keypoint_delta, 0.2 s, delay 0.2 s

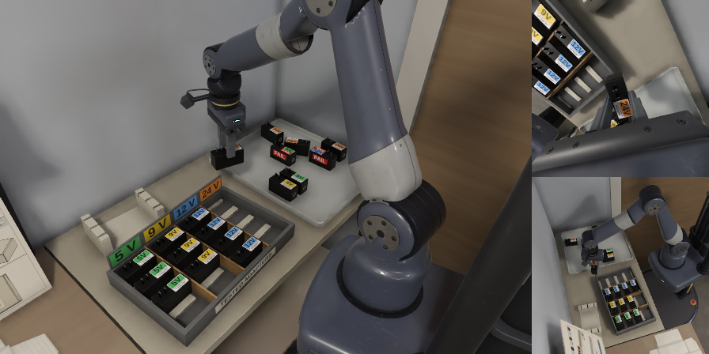R -78 546 810, 1 100 0, -49 0 87, 31. Base. Camera 705, 2 62 79, 100 -3 0

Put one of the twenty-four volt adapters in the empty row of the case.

R487532435509500518493501480 B500500500
